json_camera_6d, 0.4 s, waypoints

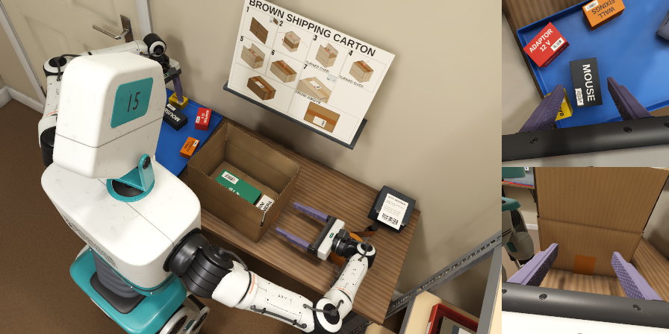R 122 166 1334, -82 -37 43, 56 -67 49, 100. L -297 -231 1544, 7 64 76, -65 61 -46, 81. Base. Camera 1293, 9 -53 -84
{"right": {"position": [0.122, 0.166, 1.334], "rotation": [-0.110, -0.642, -0.759, 0.562, -0.670, 0.485], "gripper": 0.100}, "left": {"position": [-0.297, -0.231, 1.544], "rotation": [0.760, 0.463, -0.456, -0.647, 0.610, -0.458], "gripper": 0.081}, "base": [0.000, 0.000, 0.000]}

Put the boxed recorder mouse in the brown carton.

{"right": {"position": [0.122, 0.166, 1.334], "rotation": [-0.109, -0.642, -0.759, 0.561, -0.670, 0.487], "gripper": 0.100}, "left": {"position": [-0.301, -0.199, 1.591], "rotation": [0.760, 0.464, -0.456, -0.647, 0.611, -0.456], "gripper": 0.071}, "base": [0.000, 0.000, 0.000]}
